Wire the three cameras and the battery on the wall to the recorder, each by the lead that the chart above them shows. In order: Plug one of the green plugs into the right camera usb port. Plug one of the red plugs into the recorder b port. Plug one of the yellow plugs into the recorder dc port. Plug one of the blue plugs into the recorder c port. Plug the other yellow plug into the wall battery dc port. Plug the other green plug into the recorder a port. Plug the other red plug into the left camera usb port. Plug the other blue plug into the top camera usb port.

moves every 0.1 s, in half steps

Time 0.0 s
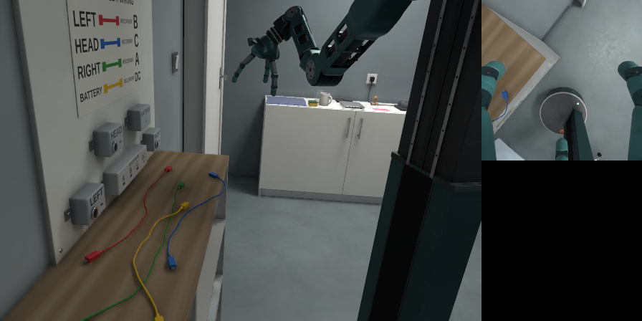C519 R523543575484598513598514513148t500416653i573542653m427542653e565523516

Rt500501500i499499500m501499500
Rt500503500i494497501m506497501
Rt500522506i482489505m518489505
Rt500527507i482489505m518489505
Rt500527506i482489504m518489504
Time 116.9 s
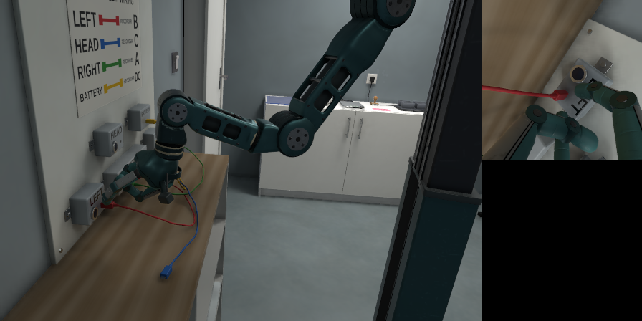C519 R442588430425566498434425498040t500530606i524514652m476514652e534552450

R523484480500464500500
R522490478501464498500
R520494475501462498500
R521496473501462498500
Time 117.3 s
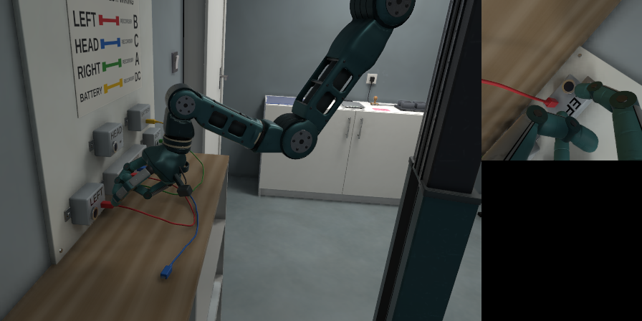C519 R446586425429567479436426480040t500530606i524514652m476514652e536554451

R521498473500462500500
R521498473500464500500
R521498473500464500500
R519498473501462498500
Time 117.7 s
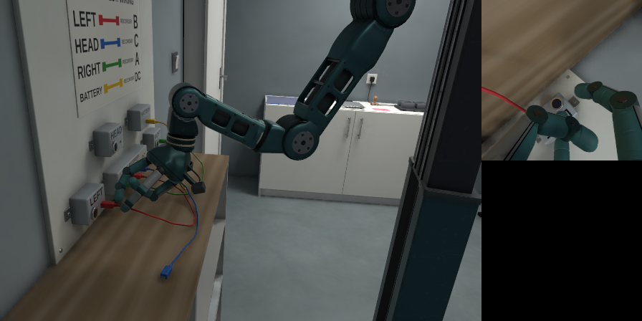C519 R451585419437567461443426464040t500530606i524514652m476514652e537555452

R519500473501462498500
R519502473500462500500
R519504473498462499500
R519506474501462498500
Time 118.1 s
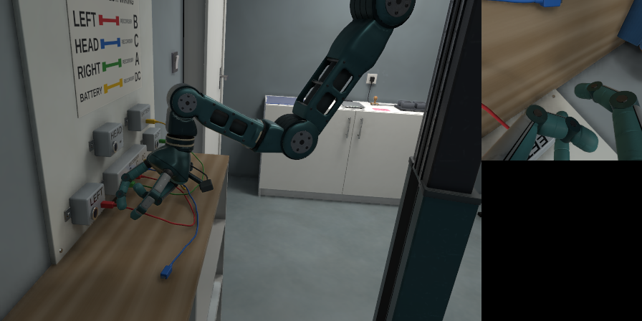C519 R456586413450567445455426450040t500530606i524514652m476514652e537555452

R517510474501464498500
R517514474500464500500
R515520478500462500500
R512524481500462500500
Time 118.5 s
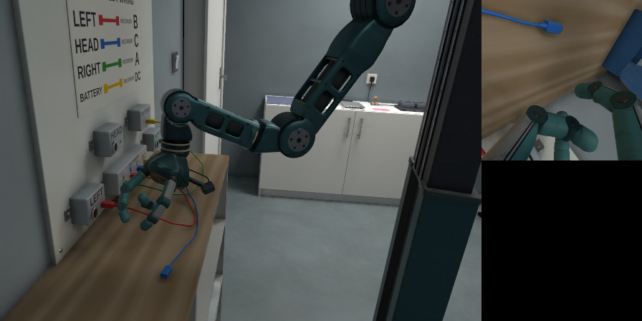C519 R459589408465568436467427441040t500530606i524514652m476514652e535554452

R509528486500462500500
R506532489500464500500
R502536494500474500500
R501532498502484501500
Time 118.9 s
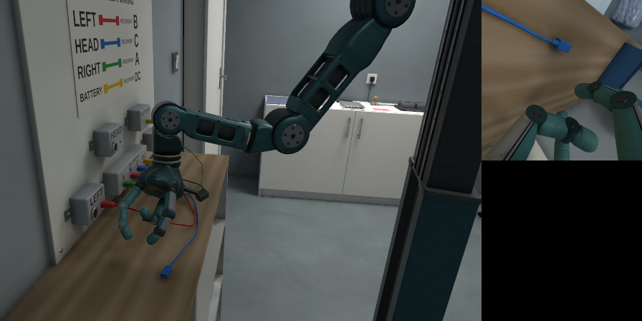C519 R461596405482568429483427434040t500530606i524514652m476514652e532551451

R502520501
R502508501500498500500
hold
hold
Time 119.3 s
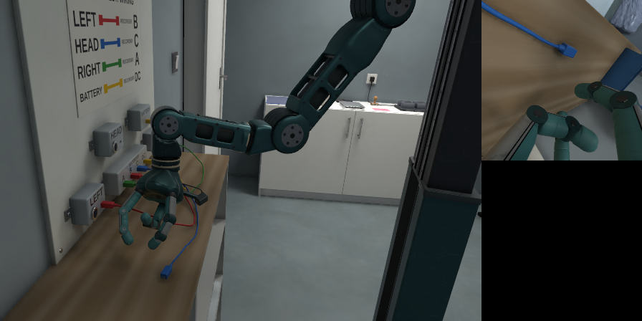C519 R461598405484568428485427434040t500530606i524514652m476514652e531551452

B499500499
B491500499
B477500500
B465500501
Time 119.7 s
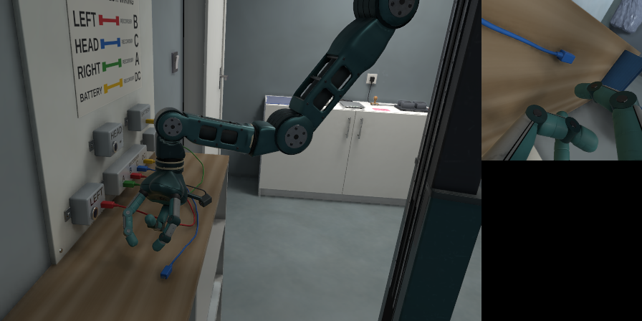C519 R465599404484568428484427434040t500530606i524514652m476514652e535551451

B465500501
B476500501
hold
R486508504501500498500
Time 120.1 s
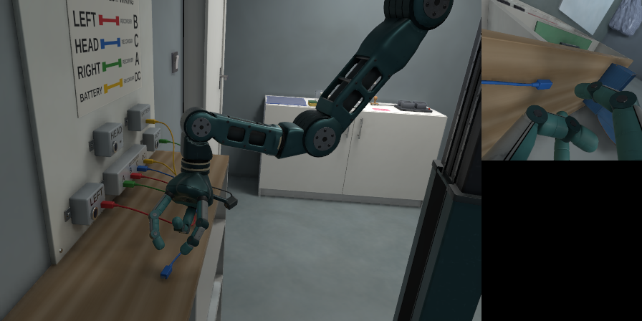C519 R476597400483568429485427434040t500530606i524514652m476514652e545551447

hold
hold
hold
R511492497
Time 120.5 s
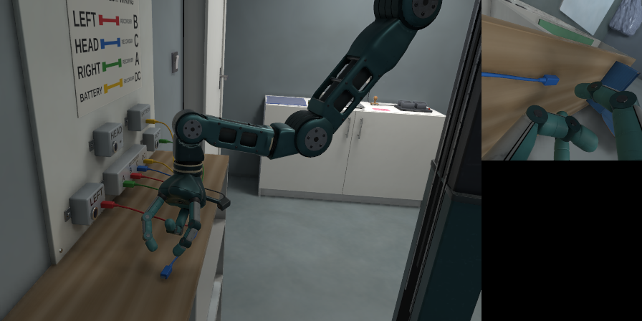C519 R474598401484568429484427433040t500530606i524514652m476514652e544551447

hold
hold
hold
hold
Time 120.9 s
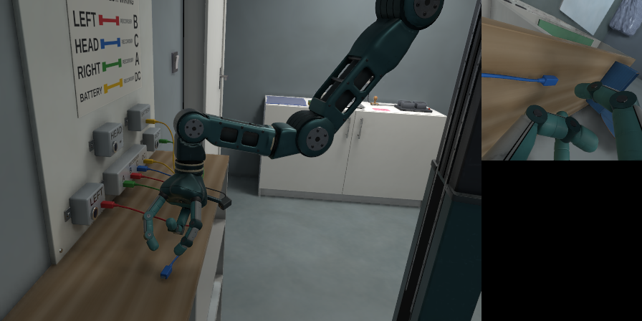C519 R474598401484568429484427433040t500530606i524514652m476514652e544551447

R502514501
R502530501
R501540503
R497540503
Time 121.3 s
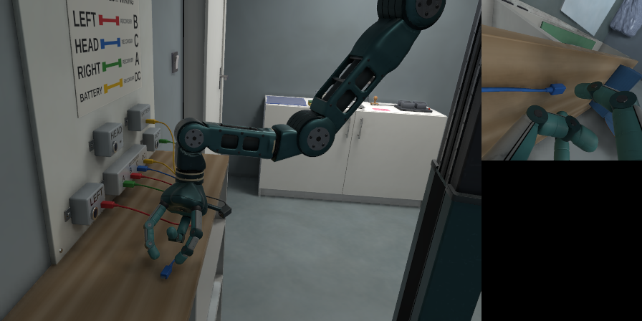C519 R474604401484568429485427433040t500530606i524514652m476514652e544551448

R497538503
R497530501
R500516500
hold
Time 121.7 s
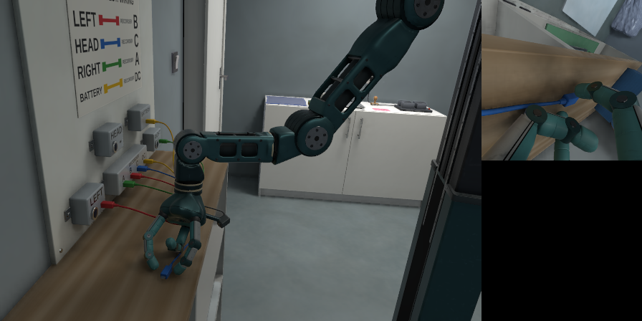C519 R474609402484568429485427434040t500530606i524514652m476514652e544551448

hold
hold
hold
hold
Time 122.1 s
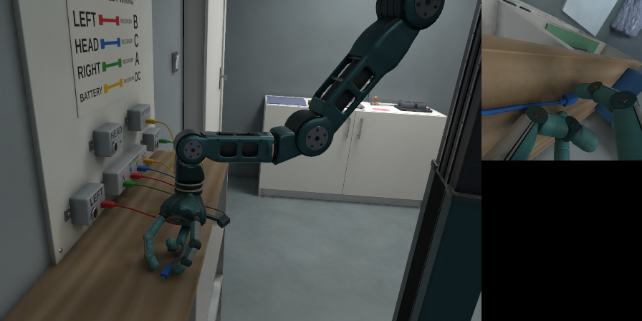C519 R474609402484568429485427433040t500530606i524514652m476514652e544551448

hold
R501500498
hold
hold
hold
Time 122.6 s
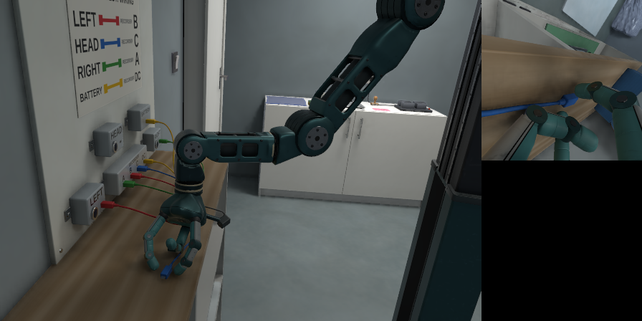C519 R474609401484568429485427433040t500530606i524514652m476514652e544551447

hold
Ri492496501m507496501
Ri485491494m515491494
Ri484491493m515491493
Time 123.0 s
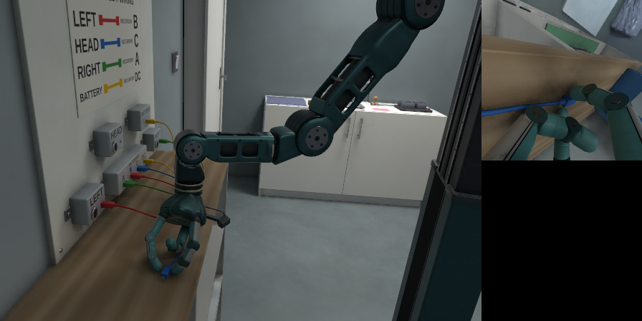C519 R474609401484568429485427433026t500530606i515509651m485509650e544551447

Ri484491491m516491491
Ri486492491m514492492
Ri485491490m515492491
Rm514492490
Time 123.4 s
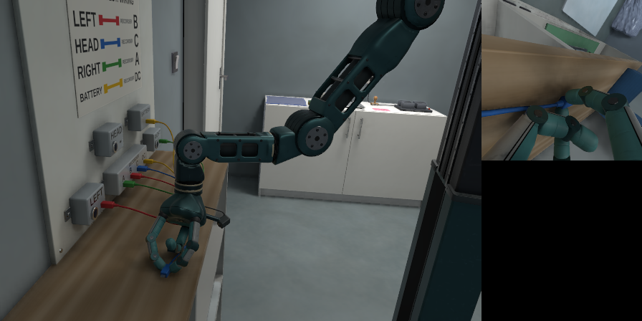C519 R474609401484568429485427433022t500530606i512507649m488507649e544551447

hold
hold
Rt500499498m514492491
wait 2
R500494500
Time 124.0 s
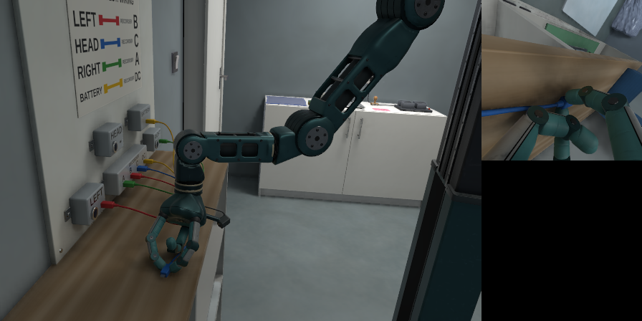C519 R474609401484568429485427433021t500529604i512507649m488507648e544551447

R500482500e502484501
R500468500e502466501
R500462500e500458500
R502470501e500468500
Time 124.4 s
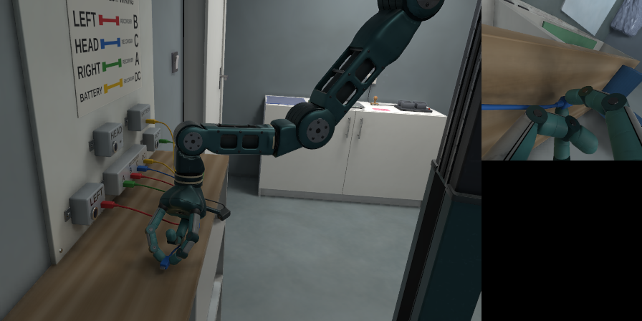C519 R474604401484568429485427433021t500529604i512507649m488507648e544545447

hold
hold
hold
hold
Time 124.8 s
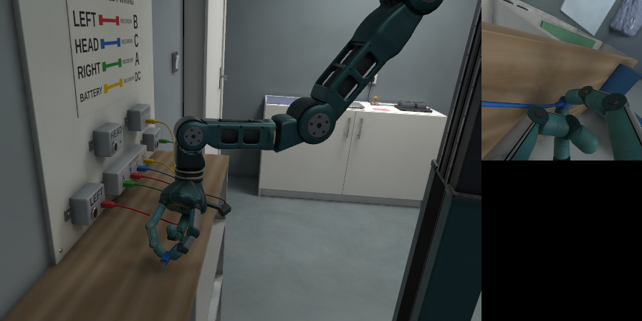C519 R474602401484568429485427433021t500529604i512507649m488507648e544544447

hold
R500474500500502500500
R499450502500508500500
R498438508500520500500
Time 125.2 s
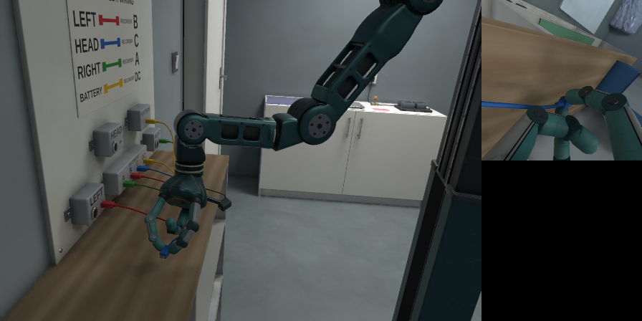C519 R473597402482568429483427434021t500529604i512507649m488507648e545544448

R497442516500530500500
R490446526500536500500
R484454537498538499500
R479464546498538499500
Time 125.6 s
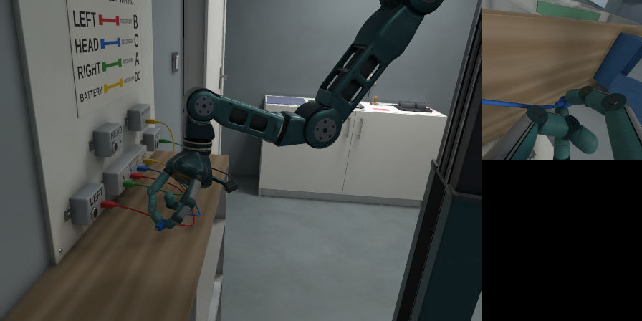C519 R471586407465568436468427440021t500529604i512507649m488507648e548547449

R477472552500536500500
R476480555500536500500
R474484555500538500500
R476488555500538500500
